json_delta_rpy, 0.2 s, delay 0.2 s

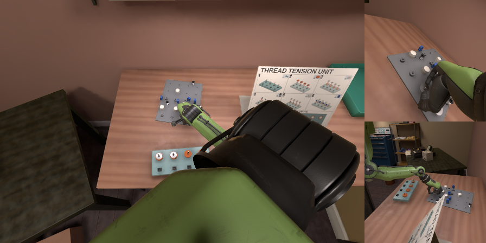R 430 -321 12, 0 0 -100, 91 -42 0, 12, tips 17 27 107, 18 65 108, 6 44 65, -10 42 58. Base. Head -40 62. Camera 99 -41 785, 36 -30 -88, -64 -77 0

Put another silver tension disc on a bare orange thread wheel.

{"arm": {"position": {"x": -18.7, "y": 12.1, "z": 24.0}, "rotation": {"roll": 0.0, "pitch": 0.0, "yaw": 0.5}, "grip": 0.00}}
